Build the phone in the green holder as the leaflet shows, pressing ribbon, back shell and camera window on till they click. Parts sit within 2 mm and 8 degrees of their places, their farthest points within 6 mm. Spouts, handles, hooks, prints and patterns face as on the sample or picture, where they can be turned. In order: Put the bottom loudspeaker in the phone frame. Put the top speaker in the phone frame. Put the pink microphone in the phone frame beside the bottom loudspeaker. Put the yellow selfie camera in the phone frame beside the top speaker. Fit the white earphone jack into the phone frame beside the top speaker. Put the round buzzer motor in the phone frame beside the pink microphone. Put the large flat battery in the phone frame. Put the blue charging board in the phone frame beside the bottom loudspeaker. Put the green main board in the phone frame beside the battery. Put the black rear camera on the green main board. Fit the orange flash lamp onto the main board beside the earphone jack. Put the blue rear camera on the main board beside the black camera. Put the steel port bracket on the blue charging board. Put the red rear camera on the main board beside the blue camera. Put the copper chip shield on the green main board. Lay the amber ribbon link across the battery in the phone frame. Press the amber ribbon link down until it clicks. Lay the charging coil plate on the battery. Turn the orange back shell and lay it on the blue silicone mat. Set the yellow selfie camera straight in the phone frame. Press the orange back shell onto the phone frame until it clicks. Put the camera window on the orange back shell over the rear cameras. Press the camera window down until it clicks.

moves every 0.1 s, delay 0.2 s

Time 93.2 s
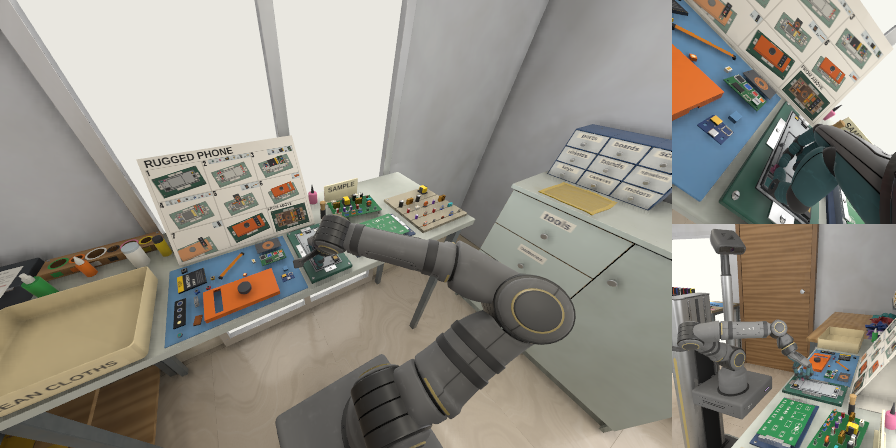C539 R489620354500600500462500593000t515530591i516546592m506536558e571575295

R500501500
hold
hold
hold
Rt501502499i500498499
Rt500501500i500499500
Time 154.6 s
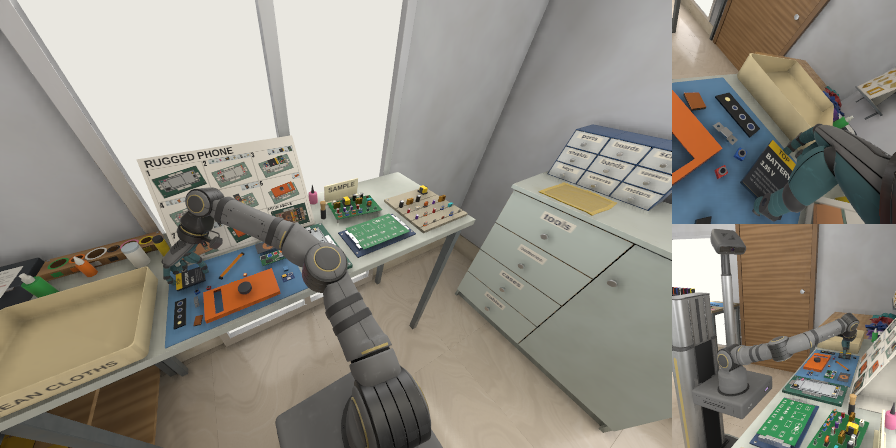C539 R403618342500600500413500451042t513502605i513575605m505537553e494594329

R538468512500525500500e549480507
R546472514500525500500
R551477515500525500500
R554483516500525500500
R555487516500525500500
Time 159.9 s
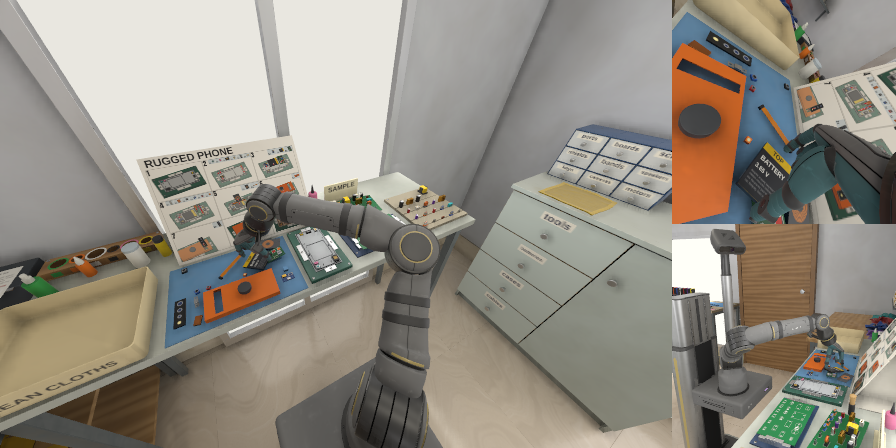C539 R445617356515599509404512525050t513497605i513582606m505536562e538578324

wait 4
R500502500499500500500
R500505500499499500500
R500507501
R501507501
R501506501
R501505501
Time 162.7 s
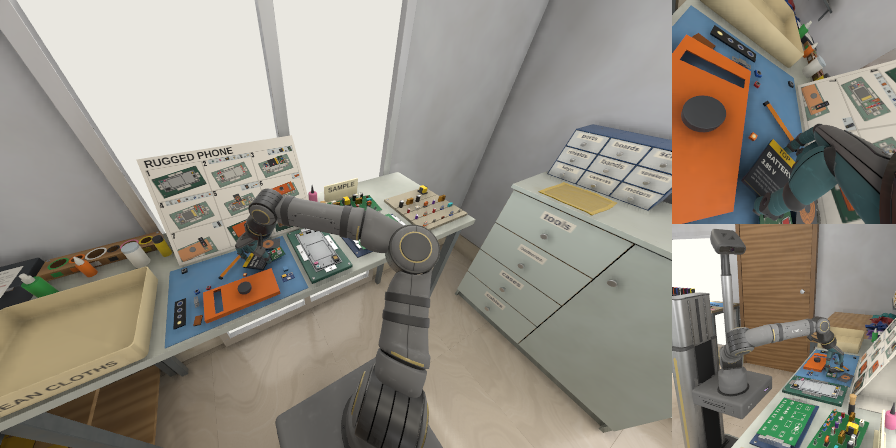C539 R446621357515599508404512524041t513503605i513576605m505536558e539579325

hold
hold
R500499500m500500498
R500498500
R500497500
R501495500
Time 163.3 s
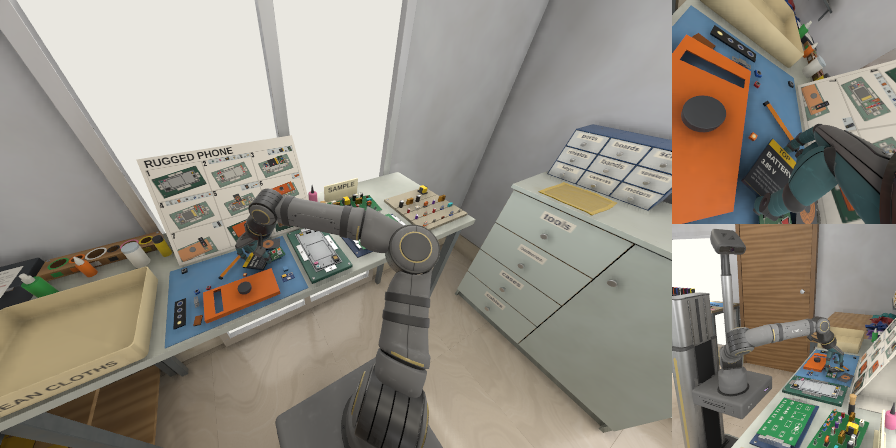C539 R445620356515599508404512524041t513503605i513576605m505536554e539579325

R501493500m500501499
R501491500
R500492500
hold
hold
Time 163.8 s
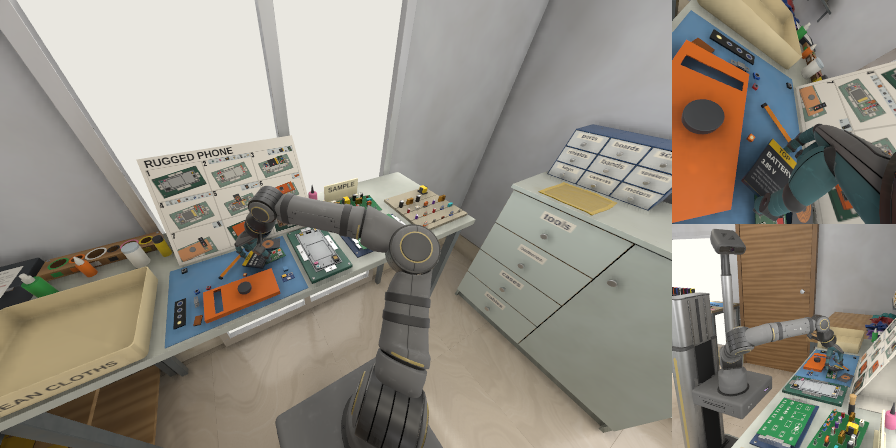C539 R446618356515599508404512524041t513503605i513576605m505537553e538578324

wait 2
R501497501500503500500
R502493501500506501500
R509483503500511502500
R518475504500516503500e513489487
R531472507500520504500
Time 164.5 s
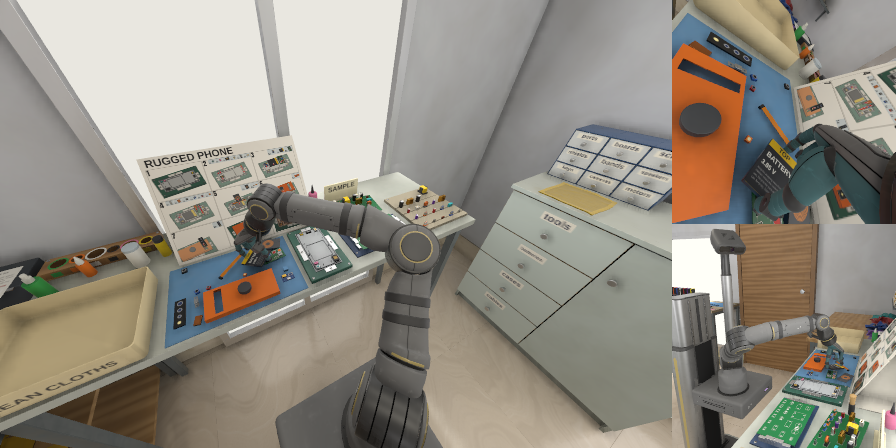C539 R446617356515599508404512526041t513503605i513576605m505537553e538577324

R543474510499522504500
R552480512499522505500
R557487513499522505500
R559494513500522504500e541500472
R560500513500523504500
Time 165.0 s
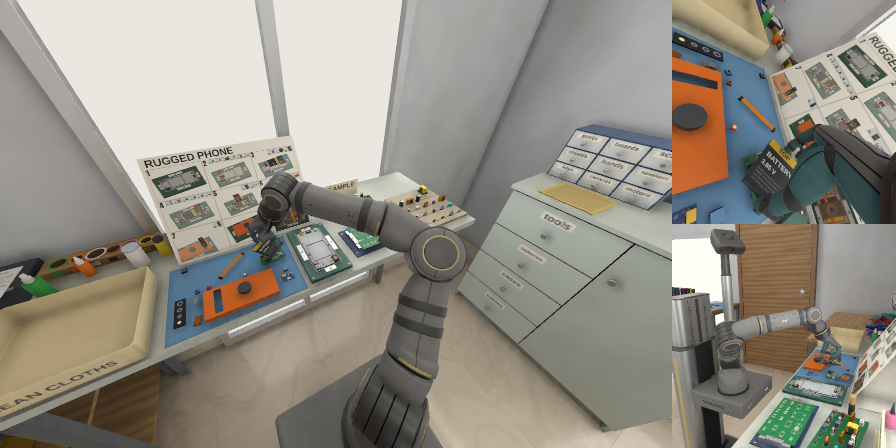C539 R457608359511599504413508549041t513503605i513576605m505537553e547573317

R559507513500523504500
R556514512499523504500
R548521511499522504500
R537526508499522504500
R524524506500519504500
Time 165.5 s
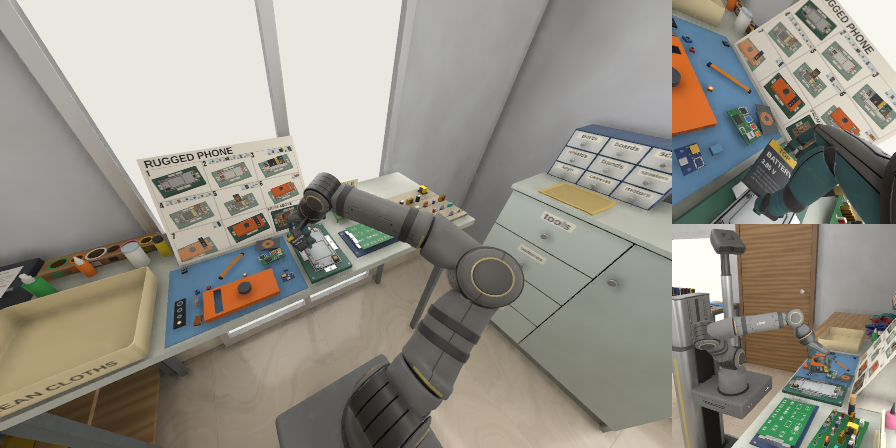C539 R482609365505600501434502575041t513503605i513576605m505537553e565574303

R513519503500516503500
R505511501500510502500
hold
R500501500500502500500
Rt502512500
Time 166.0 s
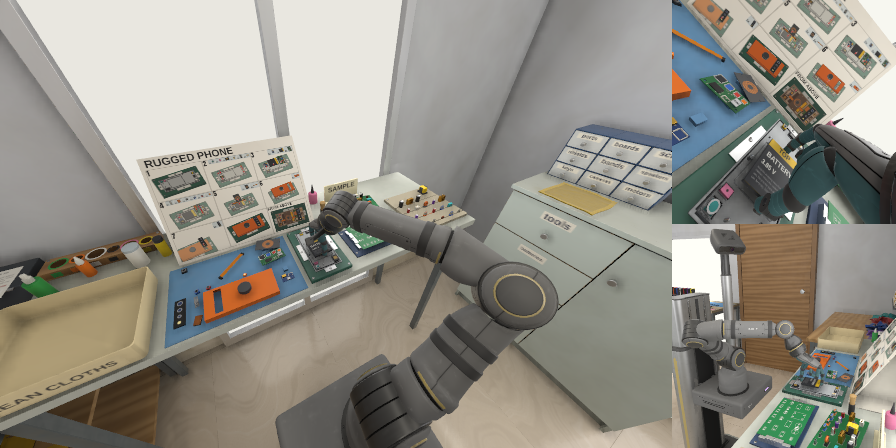C539 R490616366500600500451500587041t513503605i513576605m505537553e567573297

hold
hold
hold
hold
hold
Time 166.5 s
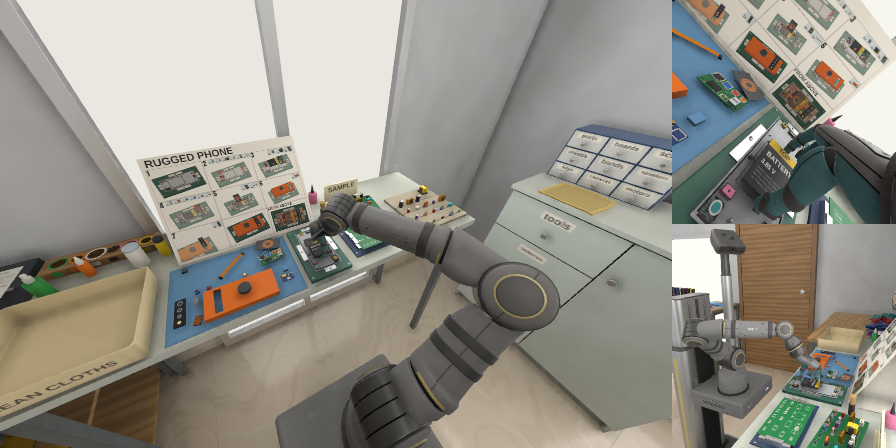C539 R490617366500600500453500588042t514503605i513576605m505537553e567572297

R499500501
R499501500500501500500
R499502500t499512500
R500503500
R500503500
R500503501
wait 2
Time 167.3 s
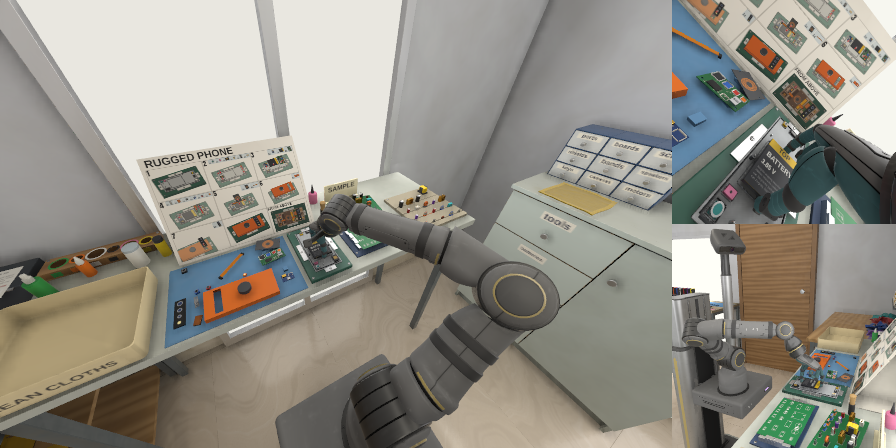C539 R490618366500600500453500589041t513503605i513576605m505537553e567572297

R500501500
hold
hold
hold
Rt500506500i500494500
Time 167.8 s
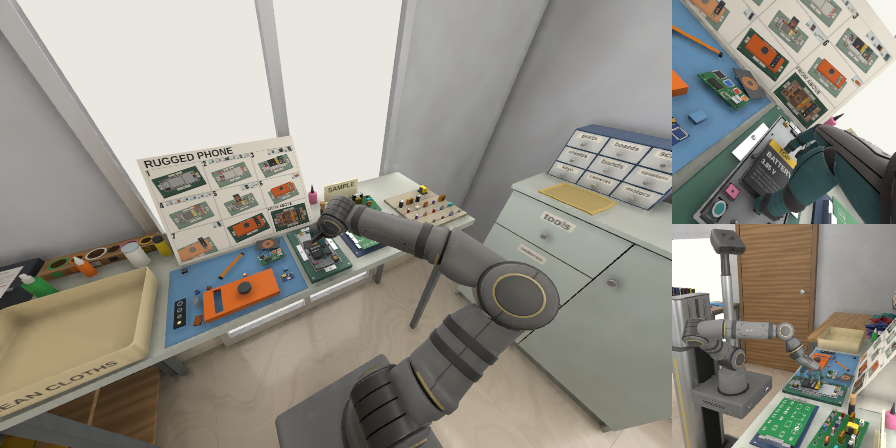C539 R490618366500600500453500589041t513503605i513576605m505537553e566572297

R500499501t501500500i500499500
Rt500499500i500501500
Rt500498500i500502500
Rt500498500i500502500
Rt500498500i500503500
Rt500492500i500508500m500499504
Rt500490499i500510499m500499506
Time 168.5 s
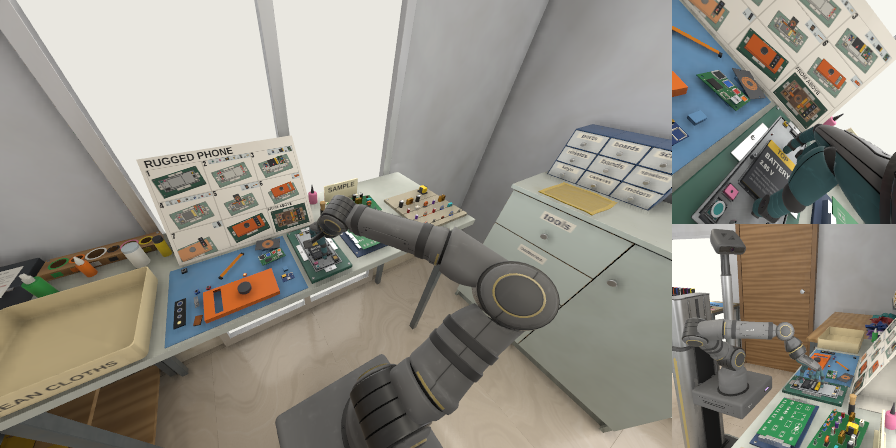C539 R490618366500600500453500589046t513500604i513579605m505537553e566572297

Rm500499507
Rm500500505
Rm500500504
hold
R500499500
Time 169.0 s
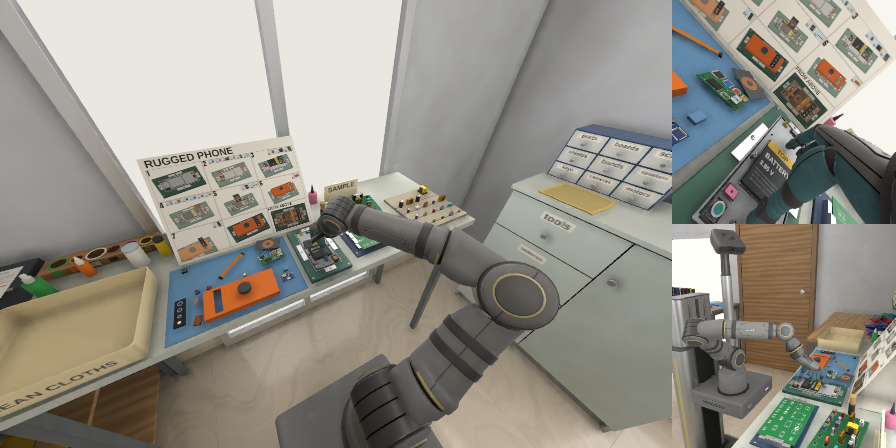C539 R490618366500600500453500589059t513490603i513588604m505536561e566572297

R500498500e502503502
R500496500
R500493501
R500492501
hold
hold
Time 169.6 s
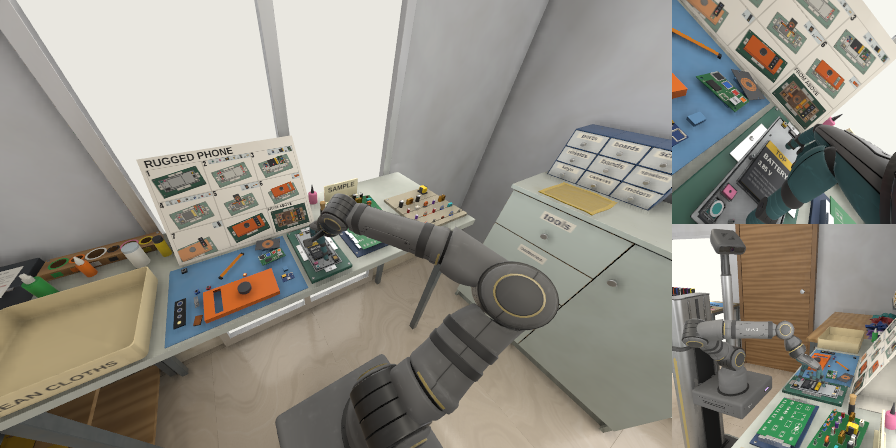C539 R490617366500600500454500589060t513490603i513588604m505536562e567573298

hold
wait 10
R496498497t500502501i500497501
R492496493t500507501i500492499
R483495485t500510498i500488494
R476496477500501501500t500512494i500488490
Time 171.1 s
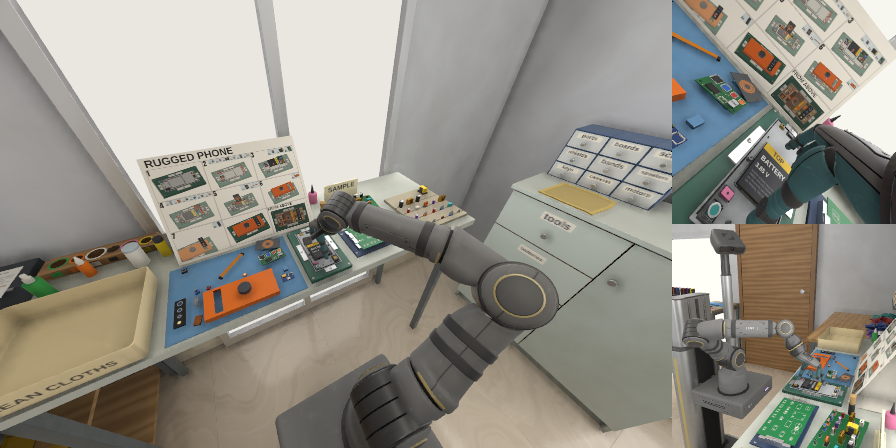C539 R489615366500600500453500589056t513491604i513584605m505536562e566572297

R469498472i500490487
R467501469500502501500i500491491
R466503468t497499492i501490495
R467506469500502500500i501490499
R468511470t499499487i502488500
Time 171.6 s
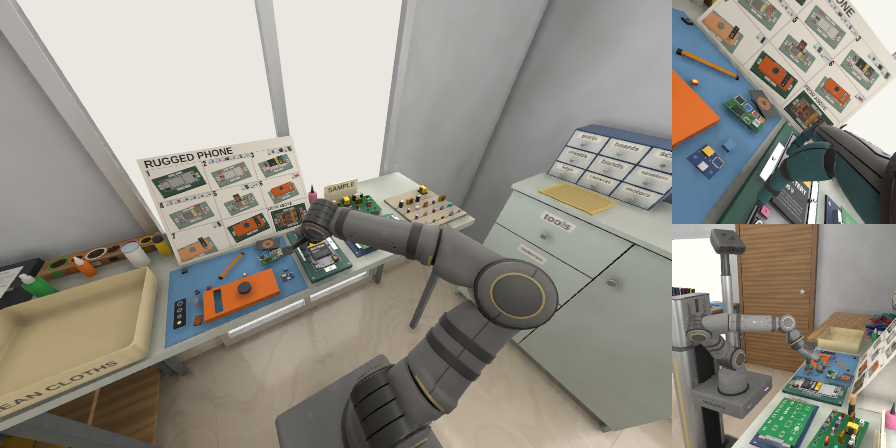C539 R478615355500600500455500589030t514508605i513566591m505536562e562567296

R471515473t499505492i501490501
R478516480500501500500t500510495i500495500
R487514488t501511497i500497500
R494509495t501509499
Rt501510500i500498500
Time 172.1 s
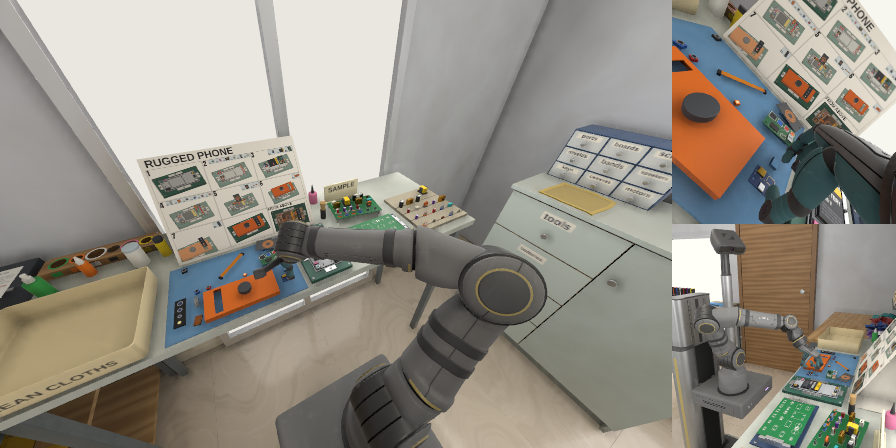C539 R468620346500600501456500590017t513515591i515554592m505536562e554562295

R500502500t501509500
Rt500499499i501497499
Rt500498500i500499500
Rt500501500
Ri500501500
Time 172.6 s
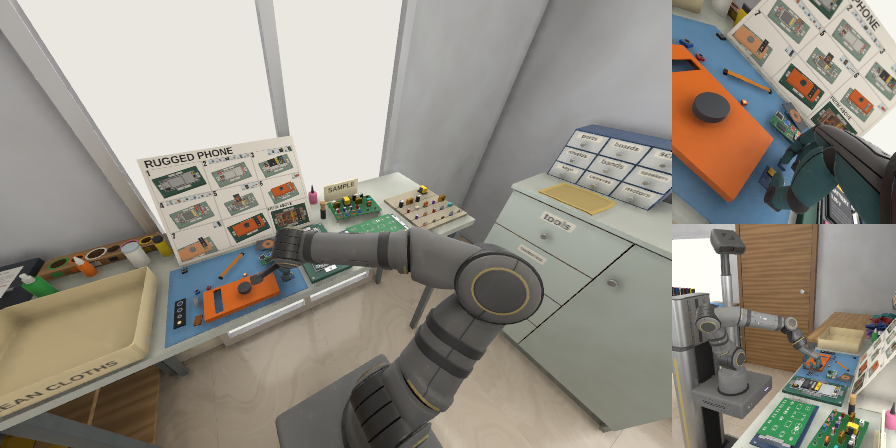C539 R467621345500600500457500590008t514523591i515551591m505536562e554562295

Rt501505500i500501500
Rt500501499i500499499
Rt500501500i500501500
Rt500501499i500498499
Rt501503498i501496498m500500498
Rt501506497i501494497m500500497
Rt500500501i500502501m500500501
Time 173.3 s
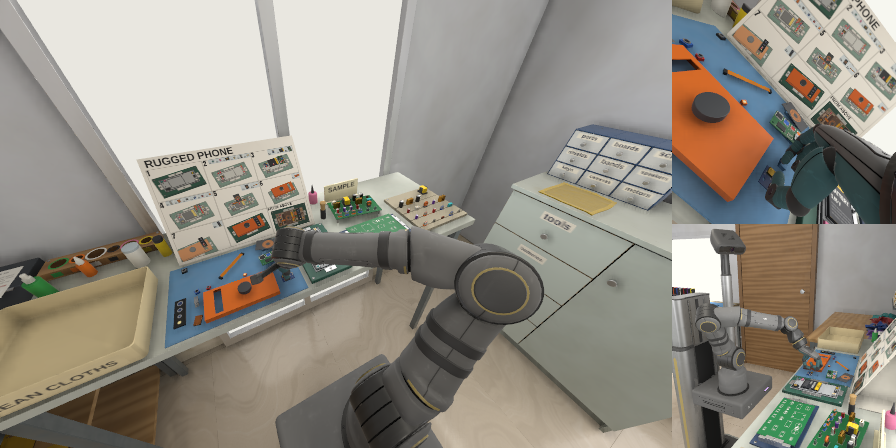C539 R467621345500600500457500590005t514526591i515552591m505536562e554562295

R500503501499501500500i499504502m500500502
R500508501m500500502
R500511501m500501501
R500510500500501500500
R500507500
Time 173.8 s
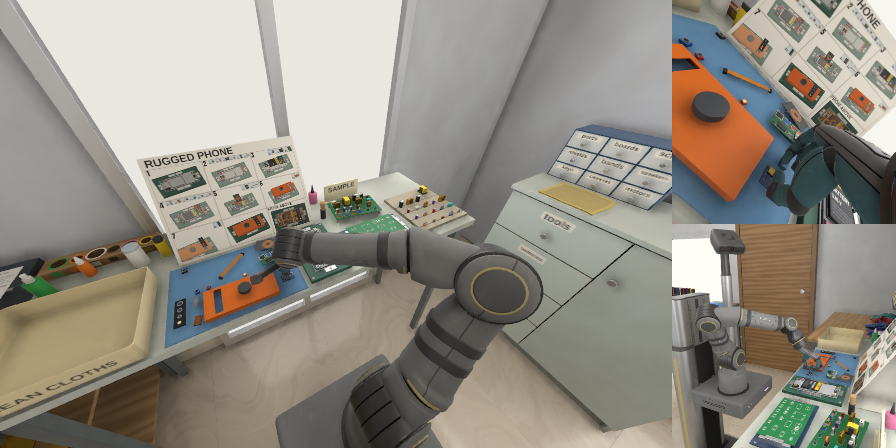C539 R467622345500600500457500590004t515527591i515552591m506536562e553561295

hold
hold
hold
Rt500504500i500498501
Rt500506500i500496501
hold
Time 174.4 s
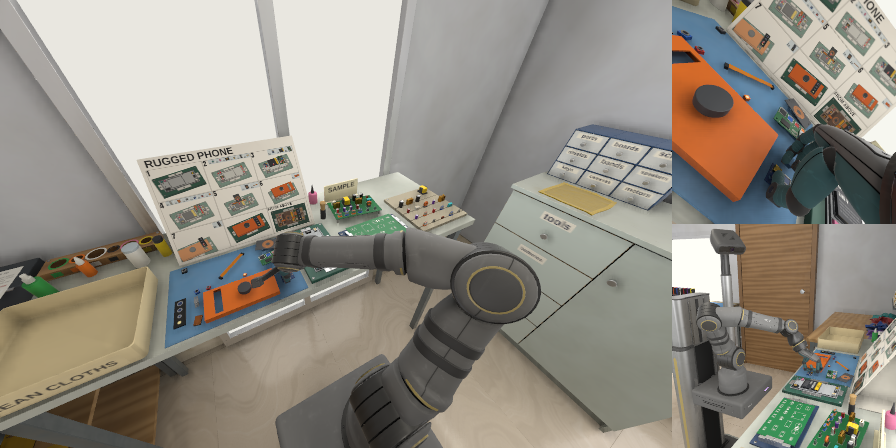C539 R467624345500600500458500591005t515527591i515552591m506537563e552561295

Ri501495500
Rt500503499i501495500
Rt500503499i501495500
Rt500502500i499500500
Rt500502501i500501500
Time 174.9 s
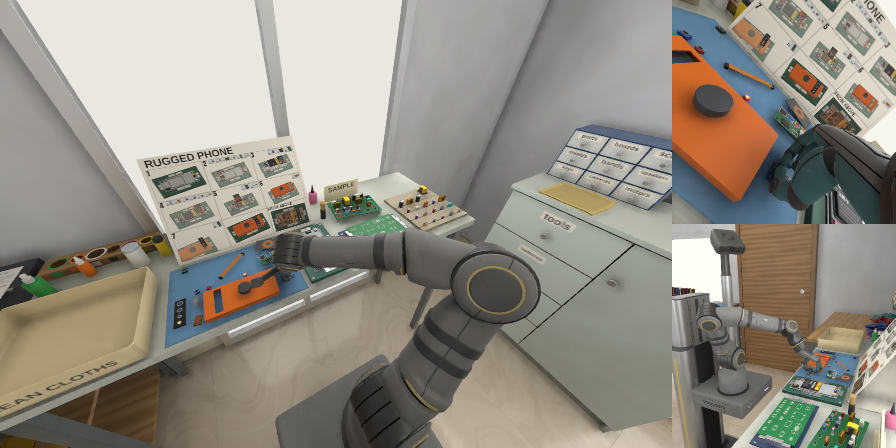C539 R467624345500600500458500591000t515534590i516547592m506537563e552561295

Rt500500501i500499500
Rt500499500i500496499m500500499
Rt501500499i501495498m500500497
hold
Rt500501499m500500497
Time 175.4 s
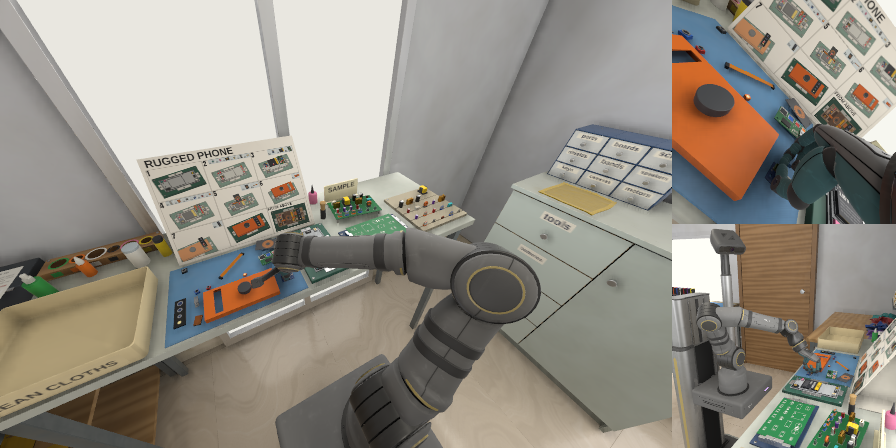C539 R467624345500600500458500591000t515535590i515546592m506537562e552561295

Rt500501500m500500497
hold
Rm500500497
hold
R500498501t500501500i500499499
R500494501t500497501i500502500m500500502
R500493501t500493501i499506500m500500505
R501494500t500492501i499507500
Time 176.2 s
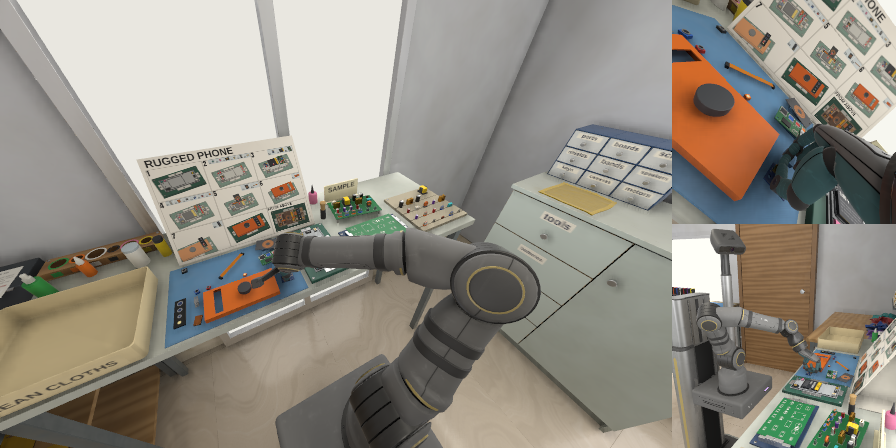C539 R467625345500600500458500591000t515535589i516544591m506537556e552561295

R501497500m500500504
hold
hold
hold
R500497501
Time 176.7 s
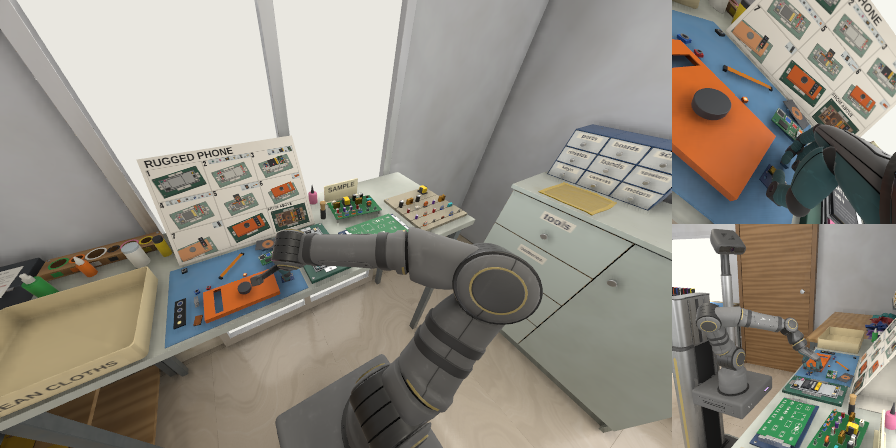C539 R468623345500600500458500591005t515527590i515552591m506537562e553561295

R500494501500499500500
hold
hold
hold
hold
hold
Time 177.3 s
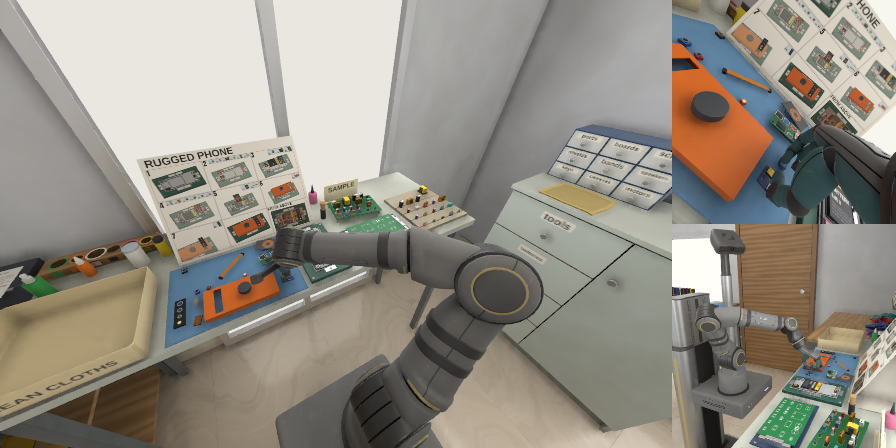C539 R468621345500600500457500590005t515527590i515552591m506537562e554562295

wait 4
R500505500500506500500
R500509499500511500500
R500511499500511500500
R500509499
hold
hold
